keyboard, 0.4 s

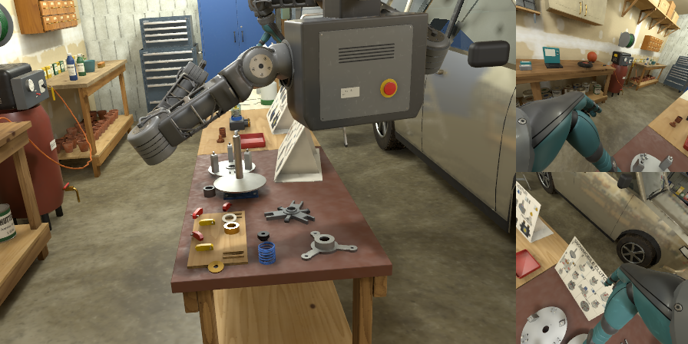R 24 231 1881, -37 93 -2, 88 36 30, 72, tips 15 -12 123, 15 106 124, 6 44 74, -10 40 66. L -274 361 1685, 19 74 64, 96 1 -30, 96, tips 15 12 123, 21 -106 124, 4 -106 125, -13 -107 122. Base. Camera 704, -2 34 94, 100 6 0

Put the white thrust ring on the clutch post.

R> a90 f105 s84 k14 e10 j16 x1
